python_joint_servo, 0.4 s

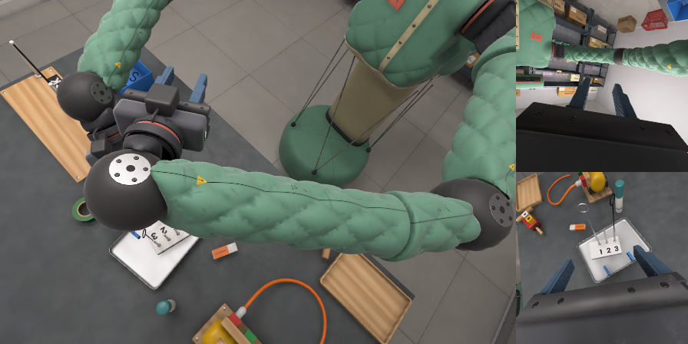R joints 82 26 -81 69 -65 61 -51, 985 10 140, 5 71 -71, 100 -7 0, 108. L joints 89 23 -76 65 -19 99 -80, 842 -12 373, -72 -66 -23, 68 -74 0, 41. Torso joints 586. Camera 977 265 715, -35 -24 -91, -77 62 13
right.servo_j([1.440, 0.455, -1.407, 1.212, -1.137, 1.070, -0.896])
right.gripper.move(0.108)
left.servo_j([1.551, 0.398, -1.322, 1.131, -0.339, 1.723, -1.403])
left.gripper.move(0.041)
torso.move(0.586)

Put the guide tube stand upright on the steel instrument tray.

finish()
